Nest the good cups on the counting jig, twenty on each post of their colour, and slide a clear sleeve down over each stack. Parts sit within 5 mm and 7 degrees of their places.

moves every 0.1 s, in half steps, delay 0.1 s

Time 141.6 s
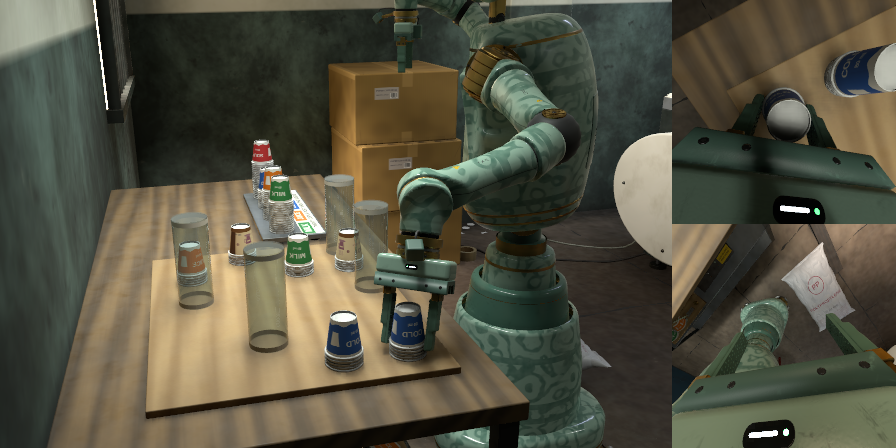C518 R548549754500600501526499597110e599511804 L524622483486594469409500542056e590556540

L500446504
L496422509500502500500
L494406515500504500500e512478496
Re500504500 L489398526500506500500e512480498
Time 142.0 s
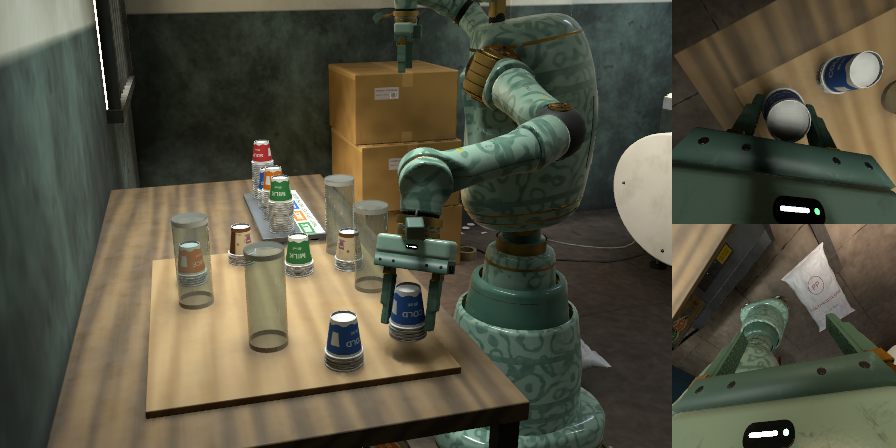C518 R548549754500600501526499597110e599511804 L524609484485594469410500543056e593552539

L485398537500510500500e507478499
L477406551500514500500e507474499
L474416565500518500500e501480498
L468432580501520498500
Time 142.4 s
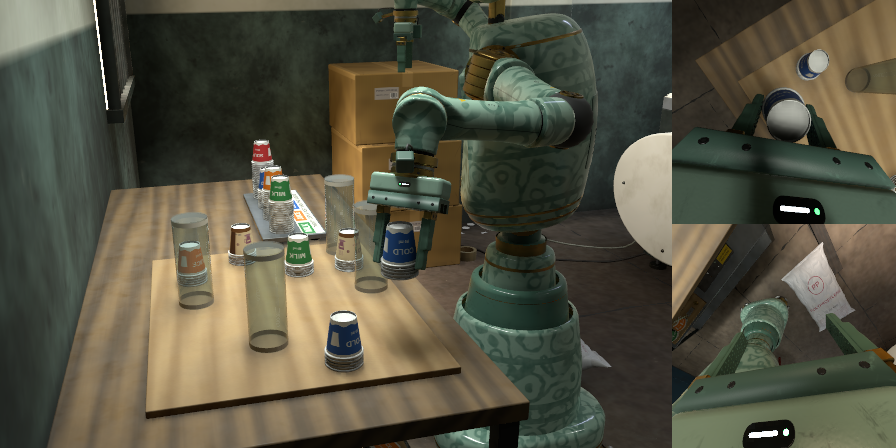C518 R548549754500600501526499597110e599510804 L520588493482594470414500550056e595547539

L462448593503524499500
L459464600502528501500
L460478605502528501500e488492497
L457490606501528498500e480496496
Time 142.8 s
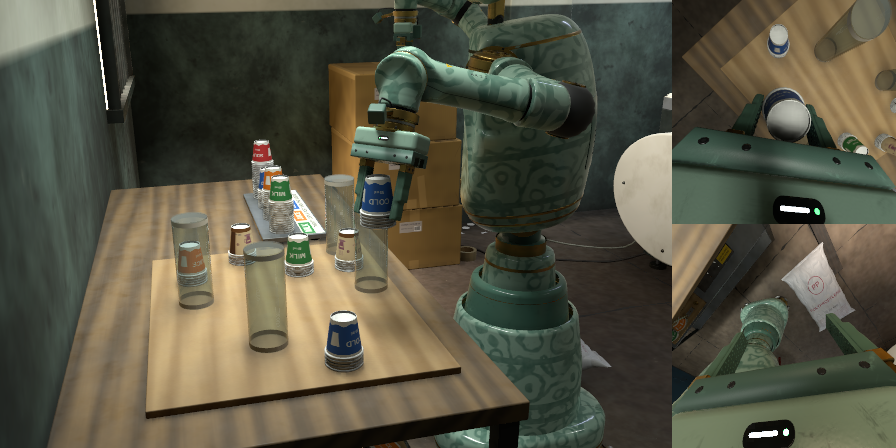C518 R548549754500600501526499597110e599511804 L513578513477594473424500565056e594544539

L454498607501530498500e474496496
L456502609503530499500e467492495
L458502608502530501500e463496496
L460500609502530501500e458494496
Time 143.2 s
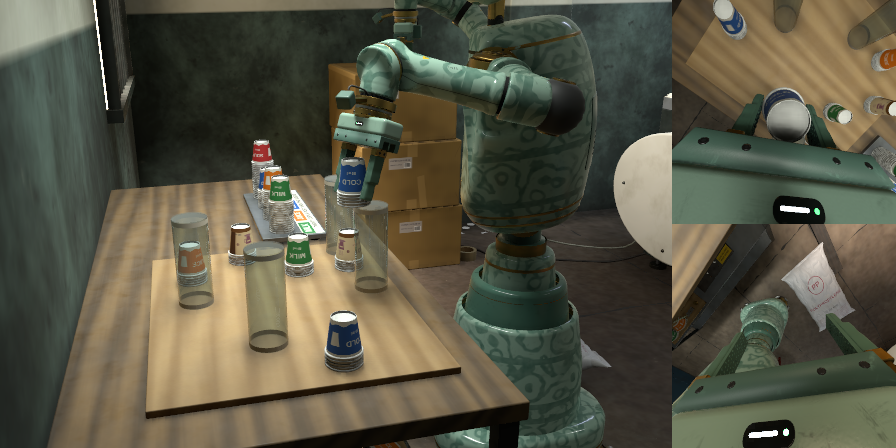C518 R548549754500600501526499597110e599511804 L504577535473594479440501580056e587542538

L458500608502528501500e447492498
L457502610503528499500e442492498
L457502610503530499500e432490503
L460500609502530501500e429492506
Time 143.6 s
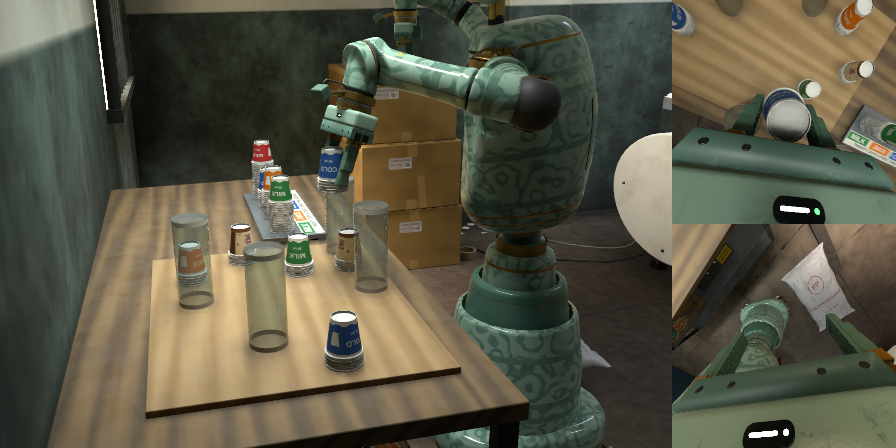C518 R548549754500600501526499597110e598511804 L495578558469594485458500591056e575540538

L461500607500530500500e423494510
L461500607500528500500
L461500607502528501500
L461500607502530501500
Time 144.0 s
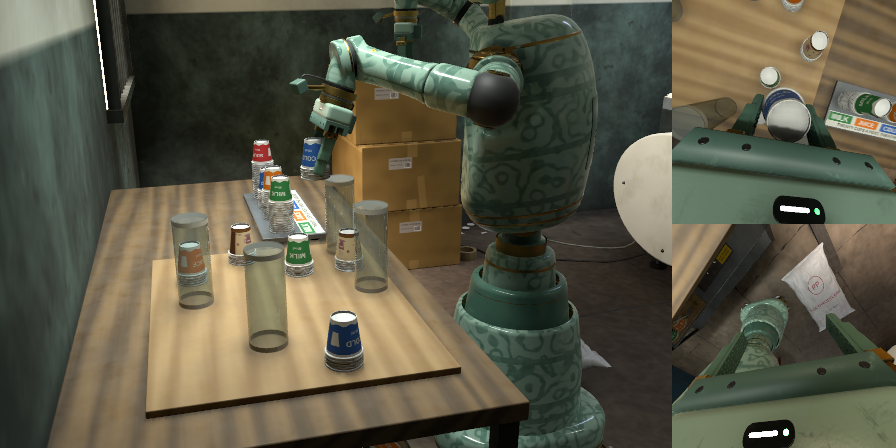C518 R548549754500600501526499597110e599511804 L487578581467594492478501598056e557539541

L461500607502530501500
L461500607502528501500
L463500608502528501500
L463500608500528500500e417490555
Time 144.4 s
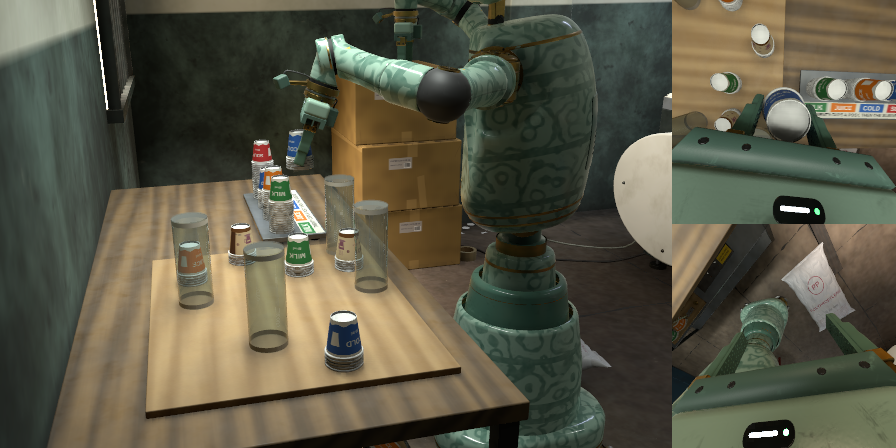C518 R548549754500600501526499597110e599511804 L478578604466594500500500600056e538538550

L463498608499530502500
L461498607501530503500
L462500605502528501500
L462502605502528501500
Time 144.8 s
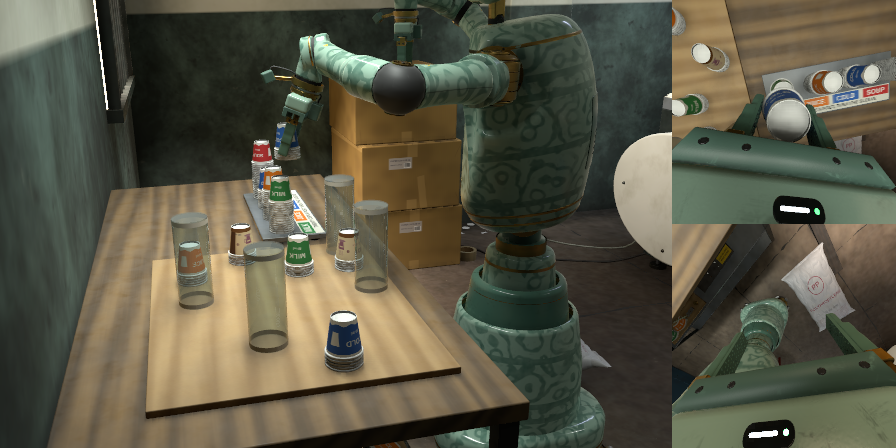C518 R548549754500600501526499597110e599511804 L470578628467594507521501598056e522537564

L463502606502528501500
L463506606501528503500
L462510603501528503500
L465518598502528501500
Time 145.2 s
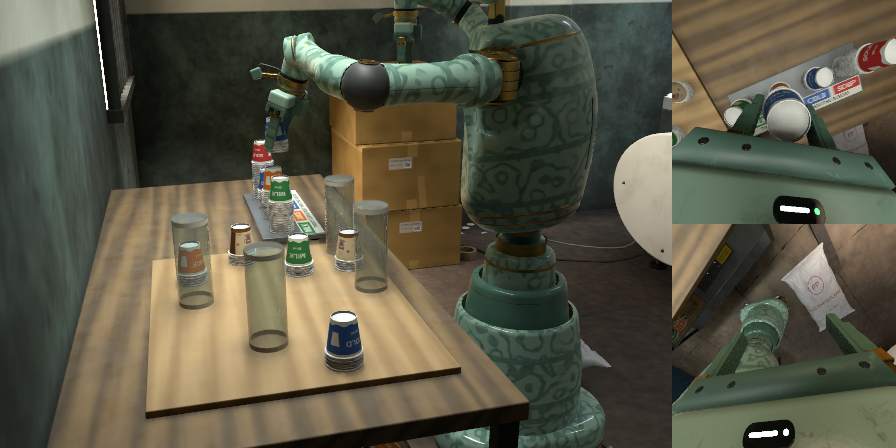C518 R548549754500600501526499597110e599511804 L462580651469594513541500591056e510539582

L468524590502526501500
L476532566501518503500
L484536539501512503500
L491528516
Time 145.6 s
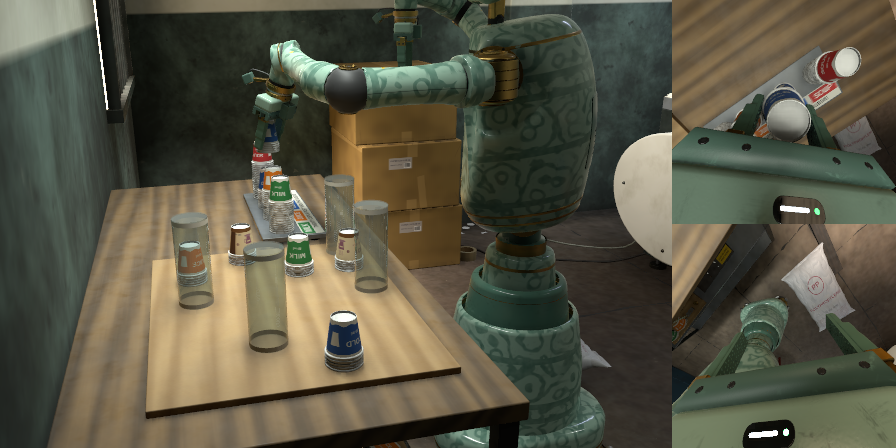C518 R548549754500600501526499597110e599511804 L456586668472594519555500583056e505543595

L497516503
hold
hold
hold
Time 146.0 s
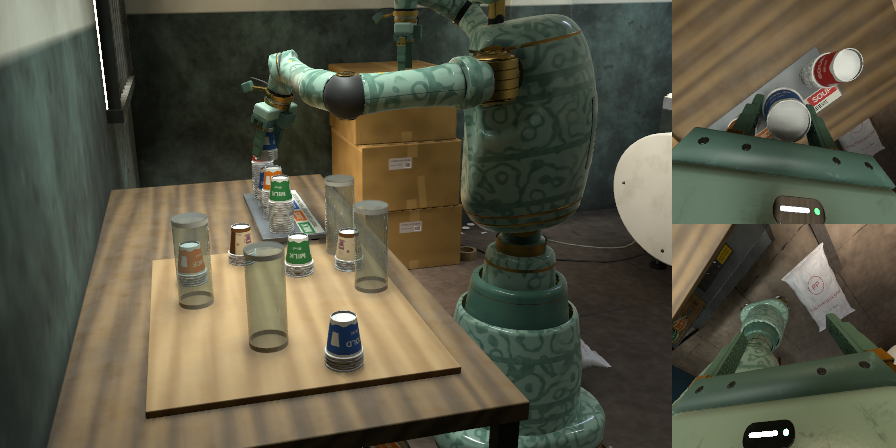C518 R548549754500600500526500597110e599511804 L456589669472594520557500582056e505545595

hold
hold
L502498496
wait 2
L500500500
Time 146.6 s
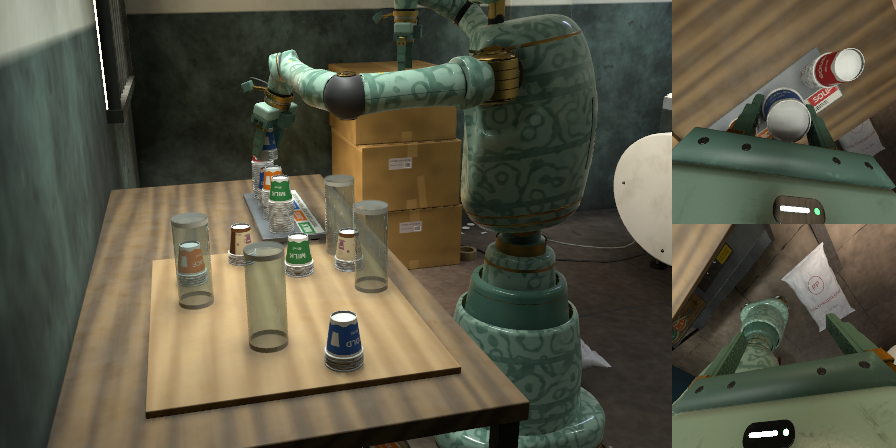C518 R548549754500600500526500597110e599511804 L456589669472594520557500582056e505545595

hold
L502502501
L504512502
L506530500
L506552500
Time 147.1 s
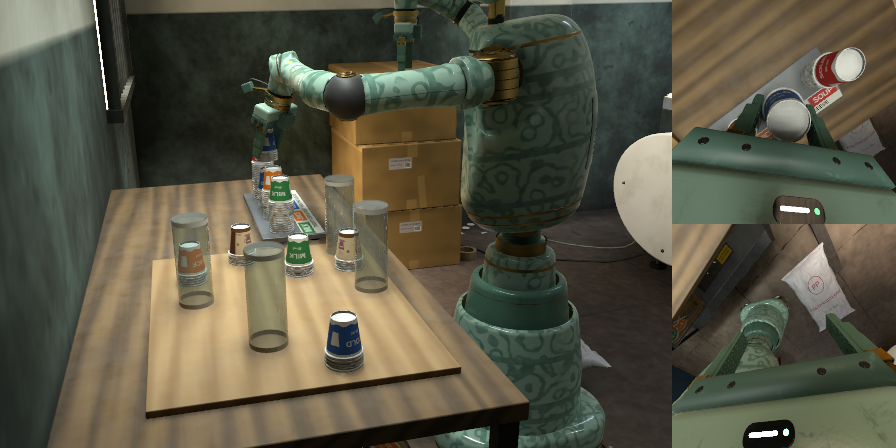C518 R548549754500600500526500597110e599511804 L456591669472594520556500583056e505546595

L503566499
L500562500
L500548500
L503528499499500502500
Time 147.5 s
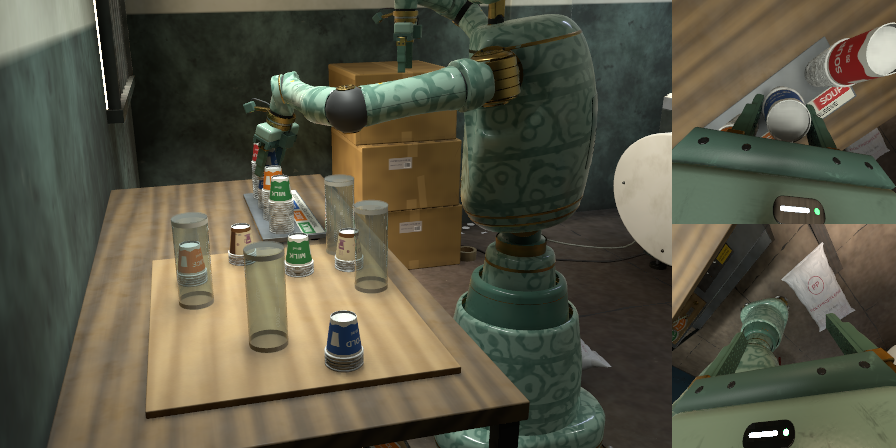C518 R548549754500600500526499597110e599511804 L456604669472594520556500583056e506553595

L503512499499500502514
hold
L500500500
L500500500
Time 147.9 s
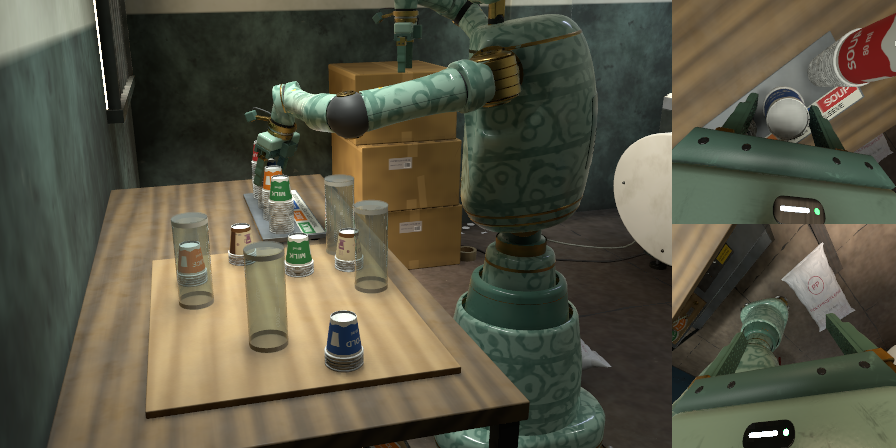C518 R548549754500600500526499597110e599511804 L456607669471594519556500583070e506554595

hold
hold
L501474498
L502446494
L504420484500496500500
